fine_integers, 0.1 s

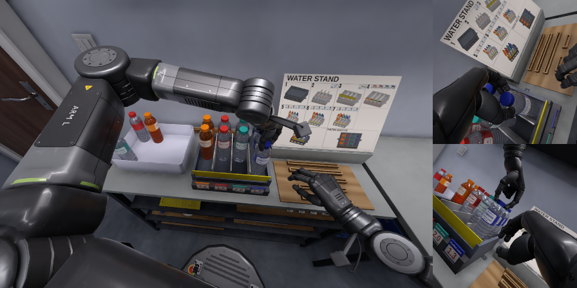R 386 -133 150, 52 49 -71, 52 48 71, 16, tips 15 31 124, 24 62 126, 6 62 126, -10 40 66, -21 39 60. L 455 -20 226, -1 0 -100, -90 44 1, 34, tips 15 -22 124, 23 -71 126, 6 -71 125, -10 -41 65, -22 -40 59. Base. Head 19 45. Camera 94 24 588, 63 23 -74, 32 -95 -2
38634,-13329,15039,10626,24304,10125,1564,1500,3137,12436,2369,6191,12594,624,6211,12570,-977,4033,6624,-2090,3949,5959,45547,-2015,22594,16548,-26660,-118,3387,1502,-2238,12434,2330,-7129,12563,623,-7120,12504,-985,-4061,6548,-2179,-3961,5916,0,0,0,3261,7831

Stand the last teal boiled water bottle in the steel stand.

38614,-13338,15060,10623,24307,10108,1572,1503,3095,12423,2369,6197,12593,621,6203,12584,-984,3971,6605,-2061,3951,5959,45391,-741,24992,16709,-26659,-110,3415,1525,-2197,12438,2326,-7123,12565,626,-7127,12501,-987,-3979,6605,-2091,-3879,5970,0,-2,2,3255,7825
